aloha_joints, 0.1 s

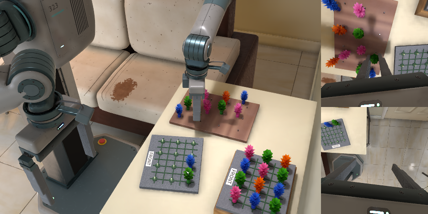R joints 102 74 -83 112 -79 106 -139, 488 -457 272, 0 0 -100, 0 -100 0, 128. L joints 90 22 -105 105 -94 75 -72, 550 50 43, 0 0 -100, 42 -91 0, 26. Torso joints 685. Base. Camera 923 -758 867, -40 63 -66, 87 48 -7
[1.562, 0.390, -1.828, 1.838, -1.648, 1.316, -1.253, 0.20, 1.786, 1.283, -1.454, 1.963, -1.387, 1.843, -2.433, 1.00, 0.685, 0.000, 0.000, 0.000]

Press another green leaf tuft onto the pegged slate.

[1.563, 0.390, -1.828, 1.838, -1.648, 1.317, -1.254, 0.00, 1.786, 1.283, -1.454, 1.963, -1.387, 1.843, -2.433, 1.00, 0.685, 0.000, 0.000, 0.000]
